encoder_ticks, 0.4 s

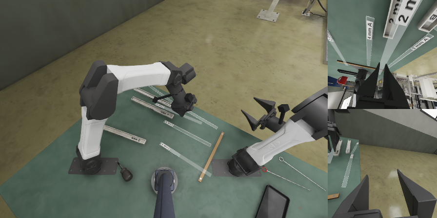R joints -62 9 138 61 14 35, 292 -374 932, 81 55 -21, 58 -69 44, 75. L joints 53 29 82 53 60 -61, 287 -81 865, -26 -48 -84, 89 -46 0, 14. Camera -88 1 1435, 58 1 -82, 1 -100 0
1338,2147,3615,2738,2203,2448,75,2646,2376,2985,2656,2734,1356,14

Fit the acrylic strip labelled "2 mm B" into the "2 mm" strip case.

1338,2147,3615,2738,2203,2448,75,2510,2330,3056,2718,2711,1196,4
